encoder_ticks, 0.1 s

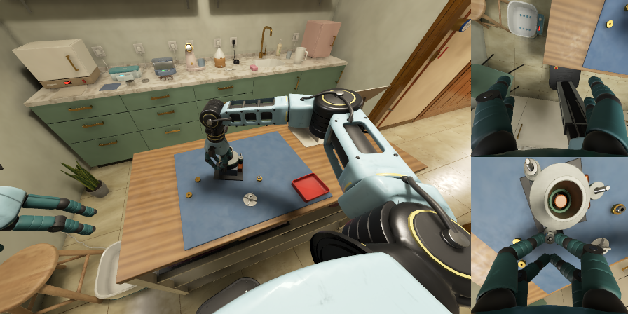R joints 95 40 -103 92 -86 80 7, 512 -173 116, 1 0 -100, -72 -69 -1, 11, tips 19 -13 130, 19 14 131, -19 6 130, -19 -6 131. L joints 130 63 -104 126 -62 98 -27, 352 213 295, 0 0 -100, 0 -100 0, 112, tips 19 66 131, 19 -66 131, -19 -66 131, -19 66 131. Torso joints 744. Base. Head -28 47. Camera 124 -38 584, 60 -33 -73, -47 -88 0
3134,2501,875,3093,1064,2956,2133,11,19,-13,130,19,14,131,-19,6,130,-19,-6,131,3528,2763,870,3478,1337,3160,1736,112,19,66,131,19,-66,131,-19,-66,131,-19,66,131,744,0,0,2048,1726,2577

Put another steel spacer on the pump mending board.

3157,2500,890,3098,1083,2985,2136,0,19,-9,129,19,7,128,-19,0,128,-19,1,128,3528,2763,869,3478,1337,3160,1736,112,19,66,131,19,-66,131,-19,-66,131,-19,66,131,744,0,0,2048,1728,2578
